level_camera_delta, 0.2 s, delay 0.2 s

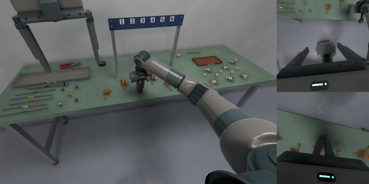R 10 595 647, -4 99 14, -96 0 -29, 13. L -193 202 342, 0 100 0, 92 0 39, 128. Camera 611, 0 69 73, 100 0 0

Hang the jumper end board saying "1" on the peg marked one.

R501418498515531511487 L500499499500500500500
